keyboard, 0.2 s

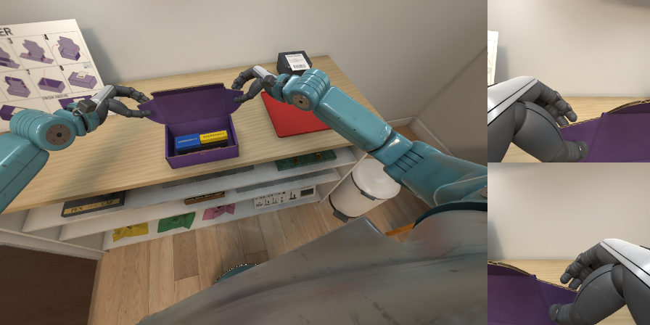R -20 366 475, -77 63 7, -5 -17 98, 32, tips 15 24 124, 21 70 125, 4 70 125. L -276 366 418, 67 63 39, 38 16 -91, 30, tips 15 -24 124, 21 -69 125, 4 -69 125. Base. Camera 528, 0 85 53, 100 0 0

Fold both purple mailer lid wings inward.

R> x1 L> w1
